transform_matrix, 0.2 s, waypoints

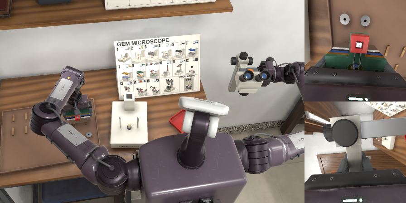R 485 -346 346, 15 99 0, 0 0 -100, 30. L 570 349 67, 0 0 -100, -3 100 0, 104. Base. Camera -357 224 1404, 58 -14 -81, -18 -98 4
right matrix: 0.989 -0.001 0.151 0.485 -0.151 -0.005 0.989 -0.346 0.000 -1.000 -0.005 0.346; gripper: 0.030
left matrix: -1.000 -0.027 0.001 0.570 -0.027 1.000 -0.003 0.349 -0.001 -0.003 -1.000 0.067; gripper: 0.104
base: 0.000 0.000 0.000

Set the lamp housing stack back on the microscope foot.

right matrix: 0.988 -0.002 0.152 0.483 -0.152 -0.002 0.988 -0.347 -0.001 -1.000 -0.002 0.349; gripper: 0.000
left matrix: -1.000 0.000 0.007 0.562 0.000 1.000 0.004 0.328 -0.007 0.004 -1.000 0.113; gripper: 0.094
